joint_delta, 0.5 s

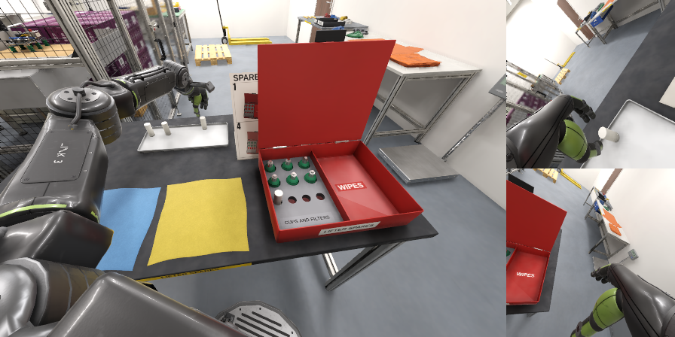R joints -12 132 42 78 119 -82 17, 454 -365 434, 0 0 -100, 100 0 0, 96, tips 15 -12 123, 21 106 124, 4 106 125, -13 107 122, -28 104 102. L joints 99 43 -112 44 91 -43 10, 696 481 99, 8 15 -99, -99 -13 -10, 41, tips 15 -19 124, 24 -75 126, 6 -75 125, -10 -40 66, -21 -39 59. Torso joints 364. Base. Head 20 46. Camera 98 28 484, 65 24 -72, 34 -94 0

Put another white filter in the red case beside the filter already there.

L453493510485493537504501t500500500i500500500m500500500r500500499l501500500 B500500500 E499500
